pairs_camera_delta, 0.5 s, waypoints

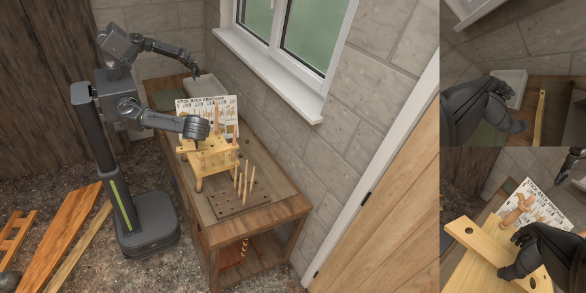R -137 -17 1527, -2 73 68, -15 -67 72, 55, tips 13 5 105, 18 73 105, 3 73 106, -10 74 102, -23 75 92. L -159 -476 1813, 12 83 55, -38 55 -75, 52, tips 13 -7 104, 17 -72 105, 3 -72 105, -10 -72 102, -23 -74 92. Base. Camera 1243, 2 -73 -68

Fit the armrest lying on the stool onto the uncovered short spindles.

R: position x=-6 y=+18 z=+12 rotation rx=+0.0 ry=+0.4 rz=-0.1 grip=+1 thumb thumb_x=+0 thumb_y=+0 thumb_z=+0 index index_x=+0 index_y=+0 index_z=+0 middle middle_x=+0 middle_y=+0 middle_z=+0 ring ring_x=+0 ring_y=+0 ring_z=+0 little little_x=+0 little_y=+0 little_z=+0 | L: position x=+0 y=+0 z=+0 grip=+1 thumb thumb_x=+0 thumb_y=+0 thumb_z=+0 index index_x=+0 index_y=+0 index_z=+0 middle middle_x=+0 middle_y=+0 middle_z=+0 ring ring_x=+0 ring_y=+0 ring_z=+0 | base forward=+0 left=+0 turn_left=+0.0
